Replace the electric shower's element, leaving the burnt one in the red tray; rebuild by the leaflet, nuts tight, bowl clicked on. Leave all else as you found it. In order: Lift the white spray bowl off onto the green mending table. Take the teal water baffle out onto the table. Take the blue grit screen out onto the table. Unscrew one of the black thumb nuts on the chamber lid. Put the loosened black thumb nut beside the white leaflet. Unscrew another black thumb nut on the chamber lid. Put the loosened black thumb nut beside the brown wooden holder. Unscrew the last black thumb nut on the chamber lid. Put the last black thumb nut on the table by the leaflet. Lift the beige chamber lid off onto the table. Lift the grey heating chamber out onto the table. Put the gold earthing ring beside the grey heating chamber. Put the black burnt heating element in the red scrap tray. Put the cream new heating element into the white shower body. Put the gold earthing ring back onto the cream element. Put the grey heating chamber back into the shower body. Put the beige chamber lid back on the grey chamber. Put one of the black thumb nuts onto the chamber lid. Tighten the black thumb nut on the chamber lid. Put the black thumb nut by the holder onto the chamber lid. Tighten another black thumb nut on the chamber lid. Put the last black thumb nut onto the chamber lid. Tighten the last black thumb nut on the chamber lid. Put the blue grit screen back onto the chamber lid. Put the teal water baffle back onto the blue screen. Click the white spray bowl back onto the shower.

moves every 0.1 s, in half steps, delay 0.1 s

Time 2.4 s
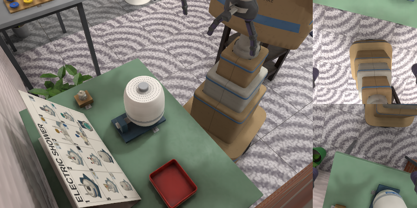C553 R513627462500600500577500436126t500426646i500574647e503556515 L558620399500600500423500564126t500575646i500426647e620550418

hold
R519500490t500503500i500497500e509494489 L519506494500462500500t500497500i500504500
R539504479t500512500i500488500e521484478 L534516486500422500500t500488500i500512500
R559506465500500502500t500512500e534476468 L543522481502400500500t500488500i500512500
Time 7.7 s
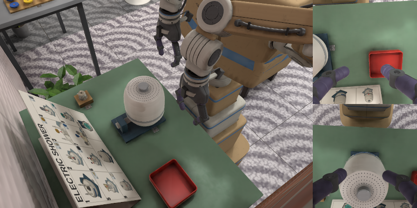C553 R510637399499600500557500418050t500466646i500533646e495555453 L525641346500600501556501417044t500531646i500470647e577560332

B504500500
B513500499
B522501499
B530501499
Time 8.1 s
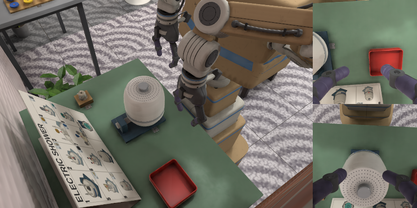C553 R506637397499600500557500418050t500466646i500533646e491555450 L521641344500600501556501417044t500531646i500470647e572560329

B534501499
B536502499
B533502499
B527501499
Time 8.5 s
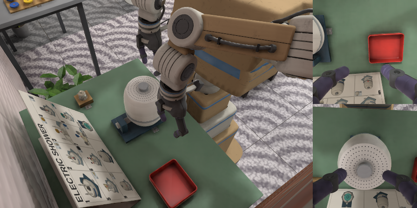C553 R494637387500600500557500418050t500466646i500533646e480555442 L508641334500600501556501417044t500531646i500470647e561560320

B518500499
hold
hold
hold
